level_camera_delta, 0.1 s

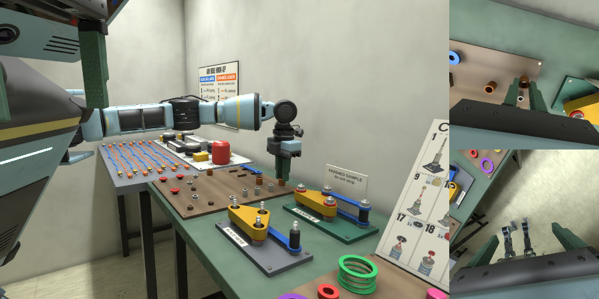R -139 7 226, 0 100 0, -10 0 -100, 110. L 184 274 829, 0 100 0, 48 0 -88, 21. Base. Camera 317, 0 22 98, 100 1 0

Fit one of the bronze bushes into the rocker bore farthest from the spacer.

R500500500 L495463492500500500479 B500500500
